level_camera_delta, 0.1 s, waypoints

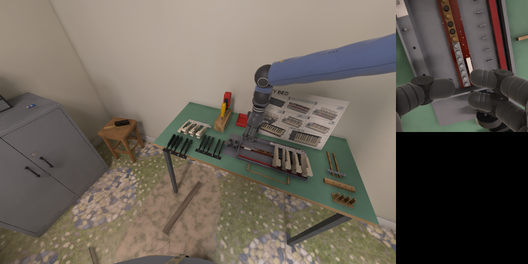R 307 606 597, 5 100 -5, -67 0 -74, 16, tips 0 -20 158, 15 18 160, -15 18 160. Base. Camera 704, -1 69 73, 100 1 0

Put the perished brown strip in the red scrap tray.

R521502490500499500499t500500499i500500500m500500500 B500500500
